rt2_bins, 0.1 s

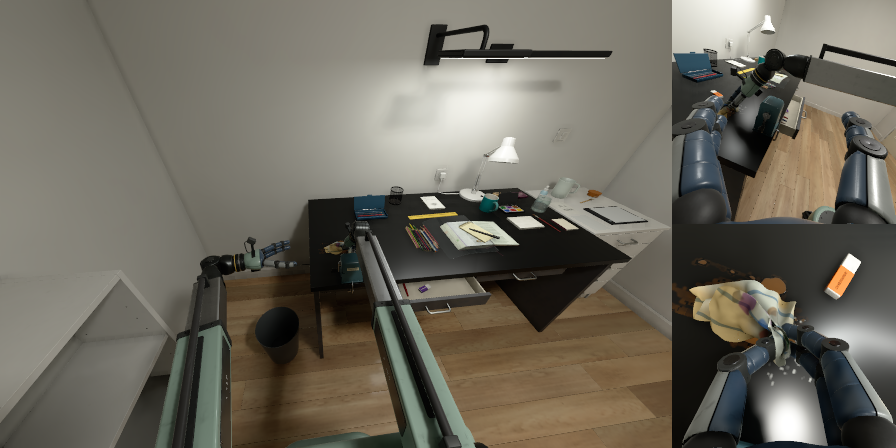R 866 -168 778, 52 7 -85, 34 -93 13, 0, tips 0 -7 147, 12 4 147, -12 4 149. L 641 91 973, 21 -97 -7, -94 -22 25, 126, tips 0 75 145, 12 -74 147, -12 -74 147. Camera 47 -10 1535, 80 -9 -60, -11 -99 0

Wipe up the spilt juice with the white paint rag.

0 128 124 128 130 128 128 255 128 128 128 128 128 128 128 128 128 128 128 128 128 128 128 0 128 128 128 128 128 128 128 128 128
